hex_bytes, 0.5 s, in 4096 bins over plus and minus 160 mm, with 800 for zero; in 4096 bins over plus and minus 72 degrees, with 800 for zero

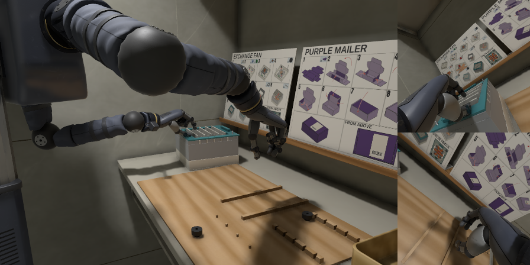R 166 232 776, 0 100 0, 89 0 45, 33, tips 15 23 124, 23 71 125, 6 70 125, -10 40 66, -22 39 60. L -37 247 1133, 63 69 36, -59 72 -35, 7, tips 15 -33 124, 15 -66 125, 6 -44 74, -10 -40 66, -21 -40 59. Base. Camera 1189, -1 22 98, 100 3 0

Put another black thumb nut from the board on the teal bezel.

62289C8FC8057FD4DFA91800800800800800800800800800800800800800800800800800800800800800B8C7F9834806800800800800800800800800800800800800800800800
